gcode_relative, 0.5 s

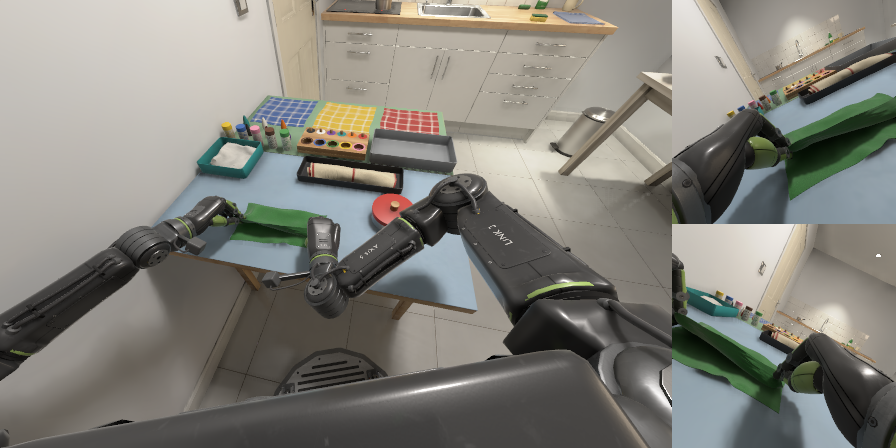R 448 4 34, 64 11 -76, 77 -18 61, 0, tips 12 51 122, 22 45 124, 3 51 127, -12 47 122, -27 49 110. L 519 201 33, 33 -40 -85, -84 29 -46, 0, tips 15 -44 125, 22 -51 126, 6 -48 125, -13 -46 122, -28 -49 109. Base. Camera 96 -9 517, 60 -9 -79, -14 -99 0

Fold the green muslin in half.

T1 G91 G1 X13.8 Y-0.7 Z32.5 A-0.4 B-2.5 C-0.4 S0.0
T2 G91 G1 X-3.3 Y1.6 Z12.8
